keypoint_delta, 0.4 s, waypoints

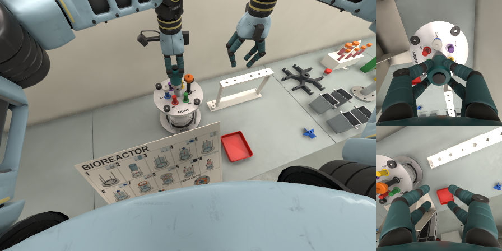R 178 298 415, 0 100 0, 100 0 -1, 33, tips 19 -25 131, 19 24 131, -19 24 131, -19 -24 131. L -47 326 395, 0 100 0, -15 0 99, 13, tips 21 12 127, 19 -17 129, -19 -19 130, -19 19 130. Base. Camera 629, 0 88 48, 100 0 0

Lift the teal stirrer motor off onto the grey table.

R500499499495501500504501500t500500500i500501500m500501500r500499500 L410473473502500487498500513t497469478i500548454m500551452r500449453 B500500500
